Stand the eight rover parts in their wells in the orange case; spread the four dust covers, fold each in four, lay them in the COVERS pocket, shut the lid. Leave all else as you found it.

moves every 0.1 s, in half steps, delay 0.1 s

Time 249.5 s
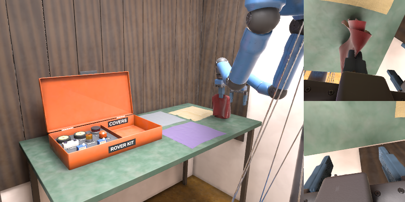C514 R652600631500600500437500578094e678563559 L616583613511599509575486565002e605544530

L500478500502500496500
L500490500
L500496500
hold
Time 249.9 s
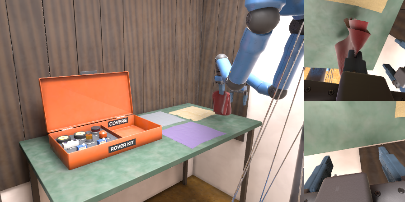C514 R652600631500600500437500578094e678563559 L616578613513599511575483564002e605544530

hold
hold
hold
hold
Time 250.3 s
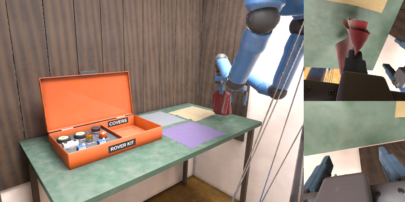C514 R652600631500600500437500578094e678563559 L616578613513599511575483564002e605544530

hold
hold
hold
hold
